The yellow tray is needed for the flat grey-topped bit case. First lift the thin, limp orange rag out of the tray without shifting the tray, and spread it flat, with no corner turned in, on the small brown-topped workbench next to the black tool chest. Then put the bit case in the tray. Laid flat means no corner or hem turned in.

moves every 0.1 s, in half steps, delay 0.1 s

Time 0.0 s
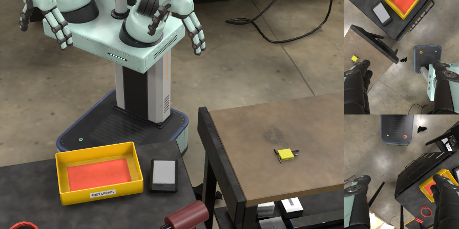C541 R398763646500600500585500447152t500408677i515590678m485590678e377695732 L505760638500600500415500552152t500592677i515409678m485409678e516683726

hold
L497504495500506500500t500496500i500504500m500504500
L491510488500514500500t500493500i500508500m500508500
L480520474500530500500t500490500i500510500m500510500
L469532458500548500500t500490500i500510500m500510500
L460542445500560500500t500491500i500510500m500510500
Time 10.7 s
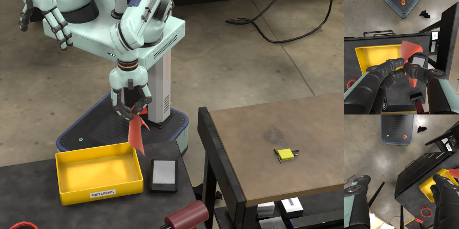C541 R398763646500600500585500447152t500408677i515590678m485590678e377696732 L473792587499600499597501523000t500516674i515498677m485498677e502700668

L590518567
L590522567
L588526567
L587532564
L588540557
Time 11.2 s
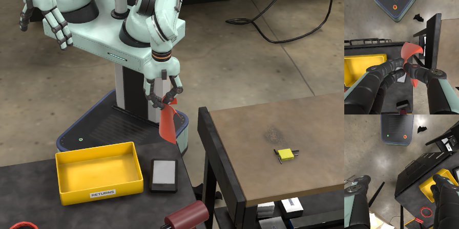C541 R398763646500600500585500447152t500408677i515590678m485590678e377696732 L496798605499600499597501523000t500516674i515498677m485498677e512692685

L587552547
L587560537
L588566529502500498500
L587566525
L590558522
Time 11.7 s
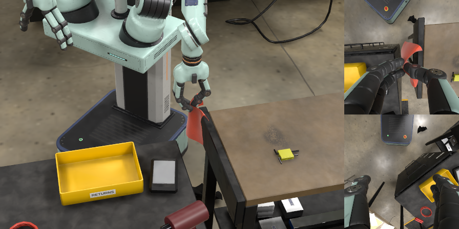C541 R398763646500600500585500447152t500408677i515590678m485590678e377695732 L520812616499600500597501523000t500516674i515498677m485498677e517692689

L597548523
L603538525
L608532527
L607528525
L606528527
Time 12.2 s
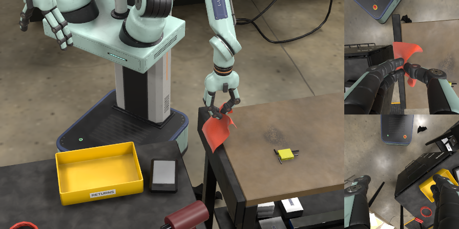C541 R398763646500600500585500447152t500408677i515590678m485590678e377695732 L546825623500600500597500523000t500516674i515498677m485498677e523696685

L605526525
L607526525
L608526527e547532492
L608524527
L606522527
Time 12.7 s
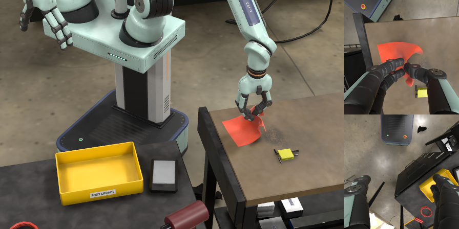C541 R398763646500600500585500447152t500408677i515590678m485590678e377695732 L575832630499600501597500523000t500516674i515498677m485498677e533704681

L601520524
L599518524
L592518522
L565524517
L533530510
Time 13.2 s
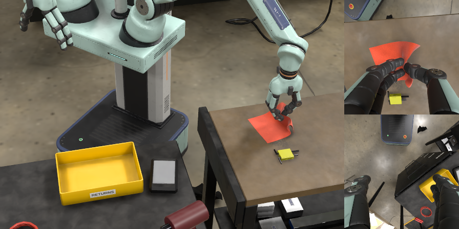C541 R398763646500600500585500447152t500408677i515590678m485590678e377695732 L602838636499600501597500523000t500516674i515498677m485498677e546715680

L509532502
L496528499
L491522498m500510495
L496510499t500488495
hold
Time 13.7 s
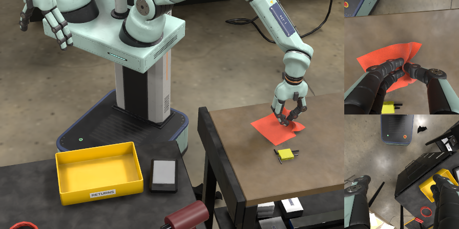C541 R398763646500600500585500447152t500408677i515590678m485590678e377695732 L606845637500600500597500523000t500516675i515498677m485499677e550720678

hold
hold
hold
hold
hold
L500504500
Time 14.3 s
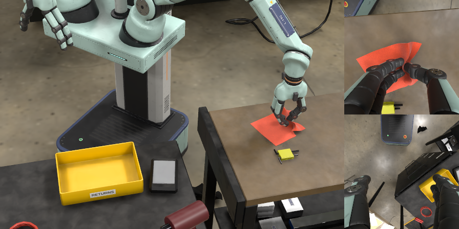C541 R398763646500600500585500447152t500408677i515590678m485590678e377695732 L606845637500600500597500523000t500516674i515498676m485499677e550720678

L500508500
L500510500
L500512500
Li500510496
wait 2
L496512501t500490496i500507496m500507496
L492512500t500496499i500497499m500496499
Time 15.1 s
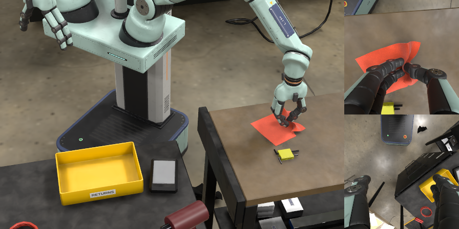C541 R398763646500600500585500447152t500408677i515590678m485590678e377695732 L606845637500600500597499523000t500516674i515498676m485499677e550720678

L489512498t500499501i500490501m500489501
L485512497t500505503i500484502m500484502
L483512497t500504503
L483512497t500507502i500484502m500485502
L483514497t500504502i500488502m500489502
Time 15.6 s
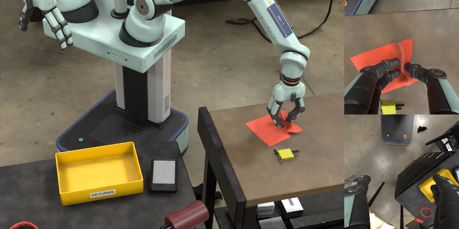C541 R398763646500600500585500447152t500408677i515590678m485590678e377695732 L604845637501600500597499523011t500519676i515485677m485485677e549719678

L483514497t500507501i500487502m500487501
L483512495
L483512495t500507500i500488501m500488500
L483512497t500509500i500485501m500487500
L483512497t500512500i500482501m500486500
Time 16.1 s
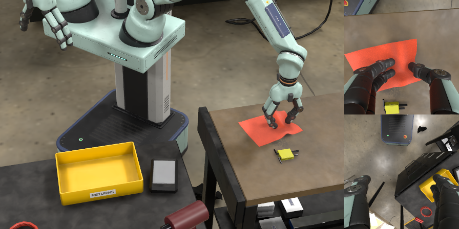C541 R398763646500600500585500447152t500408677i515590678m485590678e377695732 L601845636501600500597499523035t500529677i515473678m485470678e548718678

L485512497t500514499i500481500m500485499
L491510498t500514499i500482500m500486500
Li500485500m500490500
Lt500504500i500492501
Lt500493500i500505501m500505501
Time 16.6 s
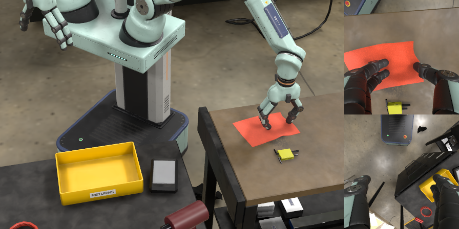C541 R398763646500600500585500447152t500408677i515590678m485590678e377695732 L600845635500600500597500523060t500540675i515458676m485457677e547718677

Lt500486499i500512500m500511500
Lt500484497i500514499m500514499
Lt500487497i500512498m500514498
Lt500493499i500509499m500510499
L500506502t500499501i500504501m500505501
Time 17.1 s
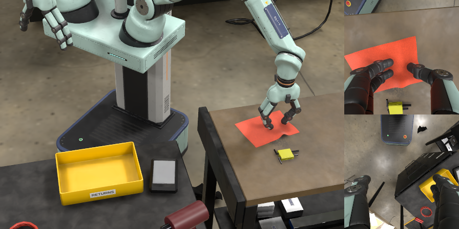C541 R398763646500600500585500447152t500408677i515590678m485590678e377695732 L599846635499600500597501523030t500523673i515472675m485469676e547718678

Lt500501502
R500500500 L500500500500500500500
Lt500505502i500497501m500498501
L500502502t500514502i500488501m500490501
Lt500522502i500482501m500484501
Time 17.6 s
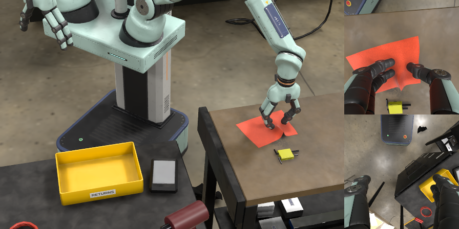C541 R398763646500600500585500447152t500408677i515590678m485590678e377695732 L599845635499600500597501523030t500525675i515474677m485471677e547718678

R500500500 L500498502t500520501i500482501m500485501
L500488500t500517501i500485501m500488501
L498474500t500512500i500488501m500491500
L498466500t500504500i500497500m500497500
L500468500t500498500i500502500m500501500
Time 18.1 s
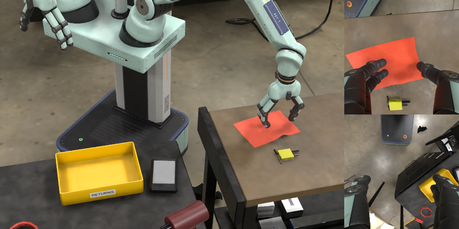C541 R398763646500600500585500447152t500408677i515590678m485590678e377695732 L599842635500600500597501523077t500551676i515451678m485452678e546716679

L500478500t500496500
Lm500502500
hold
Li500501500
Lt500501500i500499500m500499500
L500500492502494500500t500503500i500497500m500497500
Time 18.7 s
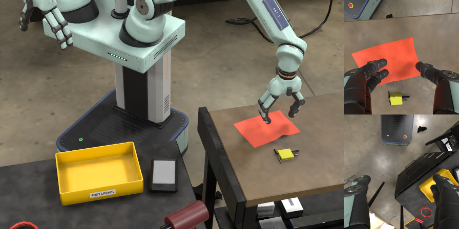C541 R398763646500600500585500447152t500408677i515590678m485590678e377695732 L599838635499600500597501523071t500547676i515454678m485454678e545714680

L500498480502490500500
L500498459500482500500
L501500447500472498500
L500512453500476498500
L500528469500488500500
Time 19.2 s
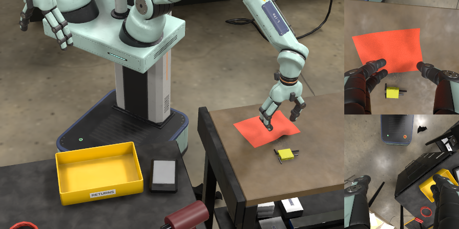C541 R398763646500600500585500447152t500408677i515590678m485590678e377695732 L599838626500600500592500538076t500550676i515451678m485451678e545717675

L501532485500496500500
L499528494
L498516500
hold
hold
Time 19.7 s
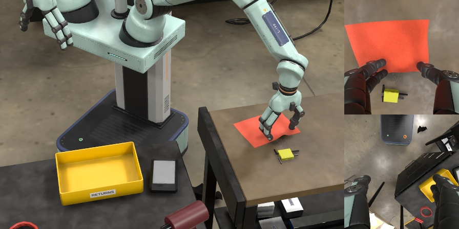C541 R398763646500600500585500447152t500408677i515590678m485590678e377695732 L599845624500600501591500541076t500550676i515451678m485451678e546722671

hold
L500500500
L500504500
L500508500
L500512500
L500514500
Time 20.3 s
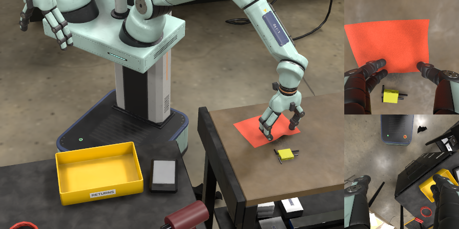C541 R398763646500600500585500447152t500408677i515590678m485590678e377695732 L599845624500600500591500541076t500550676i515451678m485451678e546723671

hold
Lm500499500
Li500499501
hold
Lt500501500
Lm500498500
Lt500505500i500495501m500495500
Lm500494500
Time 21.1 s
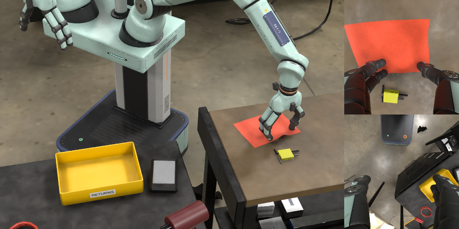C541 R398763646500600500585500447152t500408677i515590678m485590678e377695732 L599845624499600500591501541077t500550676i515451678m485451678e547723671

Lt500505500i500494501
Lt500503501
Lt500507500i500490501m500495500
Lt500508500i500488501m500494500
Lt500508500i500487501m500497500
Li500487501m500500501
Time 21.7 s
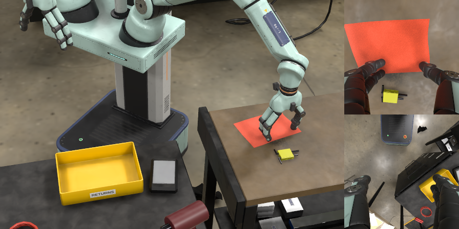C541 R398763646500600500585500447152t500408677i515590678m485590678e377695732 L600845624499600500591501541089t500558676i515449678m485443678e547723671

Li500487501m500502500
Li500487501
Li500488500
hold
L500502500500500500500t500504500i500486500m500499500
L500504500t500508500i500484499m500496500
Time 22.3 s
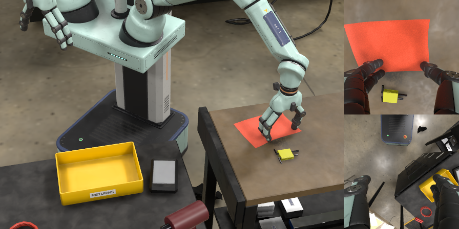C541 R398763646500600500585500447152t500408677i515590678m485590678e377695732 L600845624499600500591501541094t500559677i515442678m485444678e547723671

L498508500502498498500i500492499
Lt500507500i500495499
L496506501m500496500
L498500500500496500500t500507499i500493499m500493500
R500500500 L498492500t500510499i500490499m500488500
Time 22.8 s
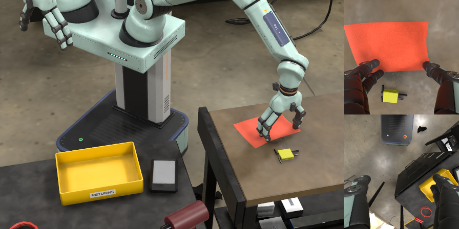C541 R398763646500600500585500447152t500408677i515590678m485590678e377695732 L599845623499600500591501542106t500566677i515434678m485440678e547723671

L496470499502490498500t500514499i500490500m500484500
L491446498502484498500t500508500i500495501
L473432487500480500500t500506501i500496501m500491500
L452428475500476500500t500506501i500495501m500492500
L433430463500474500500t500508500i500492500m500491500
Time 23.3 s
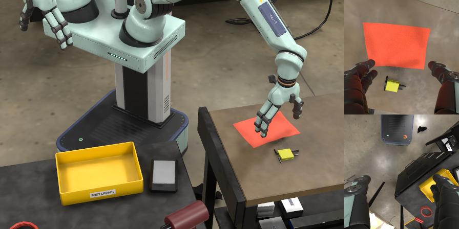C541 R398762646500600500585500447152t500408677i515590678m485590678e377695732 L595834621500600500584500554137t500581676i515421678m485422678e542717673

L424432461502472500500t500505501i500490500m500491500
L420440458502472502500t500507500i500492500m500493500
L415450454500470502500m500496500
L410462451500470500500
L406472450502472500500
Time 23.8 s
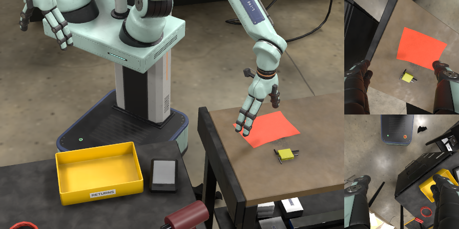C541 R398763646500600500585500447152t500408677i515590678m485590678e377695732 L574818610500600500567500574152t500592677i515409678m485410678e530707674

L403484449500472502500
L403494449500472502500
L403500449500474502500
L401500447500474500500
L401500449500472500500
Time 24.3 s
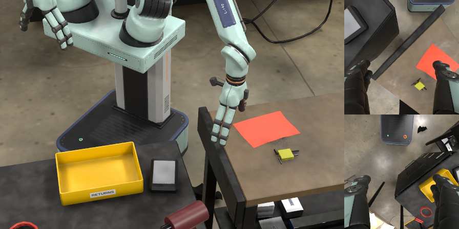C541 R398763646500600500585500447152t500408677i515590678m485590678e377695732 L549815596500600501546499589152t500592677i515409678m485409678e521704670

L403502449500472500500
L403502449500472500500
L401502447500472500500
L401504449500474500500
L403506449498474500500
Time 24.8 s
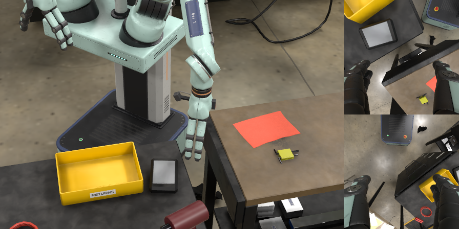C541 R398763646500600500585500447152t500408677i515590678m485590678e377695732 L522815582500600501520499598152t500592677i515409678m485409678e510707662

L408522452498474500500
L413538453500474500500
L426556460500484500500
L445566471498494500500
L466558483
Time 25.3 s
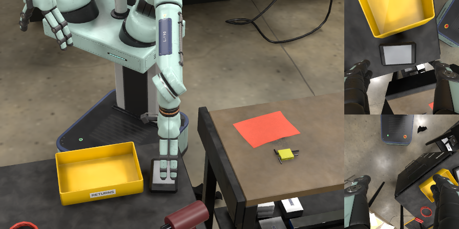C541 R398763646500600500585500447152t500408677i515590678m485590678e377695732 L500825570501600502501498600152t500592677i515409678m485409678e498716651

L484538491
L493520495
hold
hold
hold
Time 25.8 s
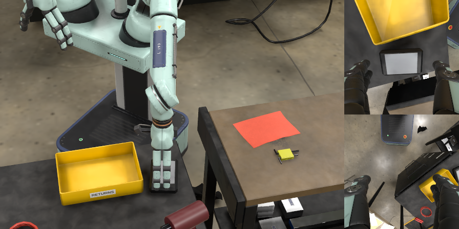C541 R398763646500600500585500447152t500408677i515590678m485590678e377695732 L496832569500600501500499600152t500592677i515409678m485409678e495721646

L504510499498502502500
L508524498
L508540498500502500500
L502548500
L500544500
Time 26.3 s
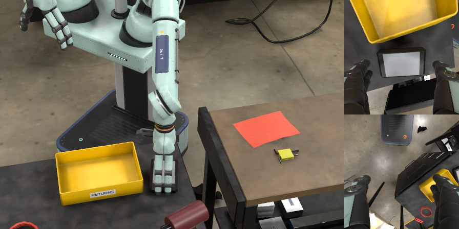C541 R398763646500600500585500447152t500408677i515590678m485590678e377695732 L497838568500600501502499600152t500592677i515409678m485409678e496723645

L500532500
L502516500498500500500
hold
hold
hold
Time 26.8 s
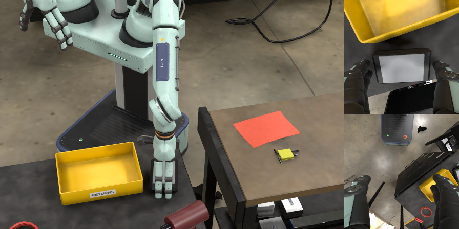C541 R398763646500600500585500447152t500408677i515590678m485590678e377695732 L497844568499600500502500600152t500592677i515409678m485409678e496726643

L498500500t500498500i500502500m500502500
Lt500495500i500506500m500506500
Lt500492500i500508500m500508500
Lt500490500i500509500m500509500
Lt500490500i500510500m500510500
Lt500492500i500503500m500504500
Lt500503500i500499500m500499500
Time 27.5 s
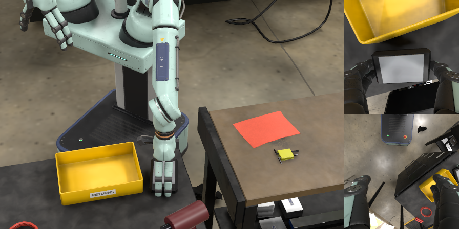C541 R398763646500600500585500447152t500408677i515590678m485590678e377695732 L497844568499600500502500600137t500581677i515421679m485421678e496726643

Lt500491503i500509502m500510502
Lt500476505i500521503m500521503
Lt500465504i500528503m500529503
hold
Lt500464502i500529502m500530502
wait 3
L500488500
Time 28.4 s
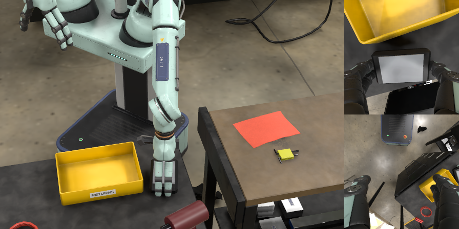C541 R398763646500600500585500447152t500408677i515590678m485590678e377695732 L497844568499600500502500600133t500579677i515423679m485423678e496726643

L500470500t500466502i500528502m500529502
L500442500
L498418500t500467503i500527503m500528503
L492408500500504500500t500468503i500526503m500527503
L480412500500512500500t500469503i500525502m500526502
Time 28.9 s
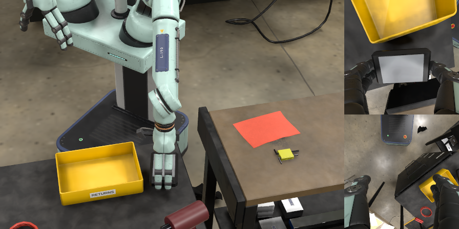C541 R398763646500600500585500447152t500408677i515590678m485590678e377695732 L497834568499600500502500600134t500579677i515423679m485423678e496721646

L453440500502536500500
L424472499502560500500t500470503m500525502
L403492498500572500500
L402494498500574500500t500471503i500524503
L400494499500574500500
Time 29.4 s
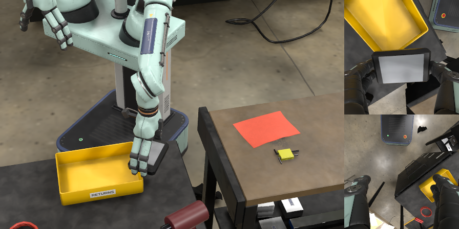C541 R398763646500600500585500447152t500408677i515590678m485590678e377695732 L482821568499600500540500592134t500580677i515423678m485423678e492716649

L402496498500574500500i500523503m500524503
L400496499500574500500t500472503
L404496500500572500500
L410506500500562500500
L424518499500548500500
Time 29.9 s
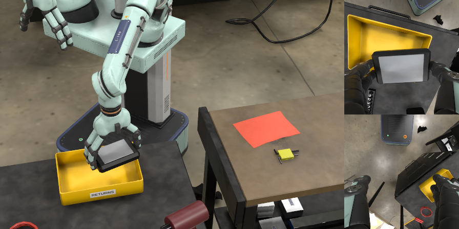C541 R398763646500600500585500447152t500408677i515590678m485590678e377695732 L456820567500600501590500544134t500580677i515423678m485423678e483720646

L449524498500528500500
L475522499
L492512502
L498502500
hold
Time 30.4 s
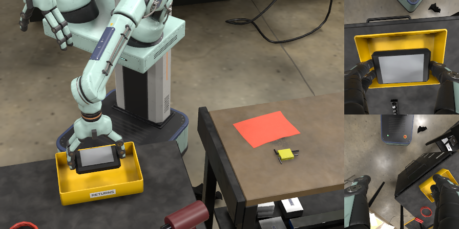C541 R398763646500600500585500447152t500408677i515590678m485590678e377695732 L444825567500600501597499522134t500580677i515423678m485423678e477725643

hold
L500506502
L498518502
L498538500
L498552498
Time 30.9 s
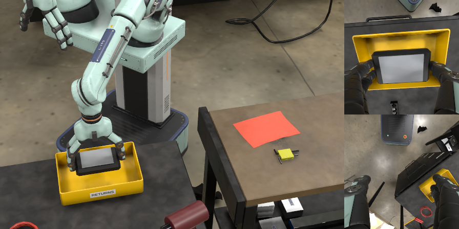C541 R398763646500600500585500447152t500408677i515590678m485590678e377695732 L444828568500600501597500523134t500580677i515423678m485423678e477726643

L498552500
L498540500
L498530502
L498522502
L500516500
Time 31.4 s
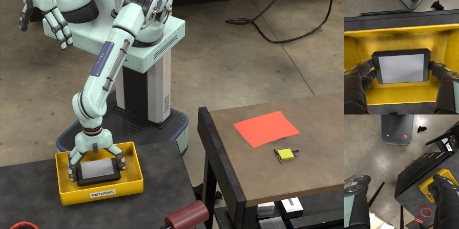C541 R398763646500600500585500447152t500408677i515590678m485590678e377695732 L443840567500600501597500523134t500580677i515423678m485423678e476731640

L500514500
hold
hold
hold
hold
L500500500t500479503i500518502m500518502
